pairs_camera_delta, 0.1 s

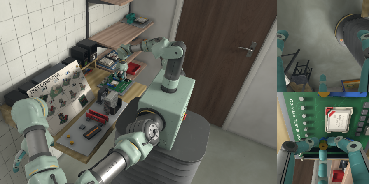R -132 -101 1706, -12 79 60, -59 -54 60, 22, tips 0 -19 146, 16 9 146, -16 10 147. L -337 244 782, -11 79 60, 9 -59 80, 142, tips 0 82 147, 71 -41 147, -71 -41 147. Base. Camera 1011, 12 -79 -60

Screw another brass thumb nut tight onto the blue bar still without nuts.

R: position x=+0 y=-1 z=+0 rotation rx=-0.9 ry=+6.5 rz=+5.2 grip=-20 thumb thumb_x=+0 thumb_y=+4 thumb_z=+1 index index_x=-4 index_y=-2 index_z=+1 middle middle_x=+5 middle_y=-3 middle_z=+0 | L: position x=+0 y=+0 z=+0 rotation rx=+0.1 ry=+0.0 rz=+0.0 | base forward=+0 left=+0 turn_left=+0.0
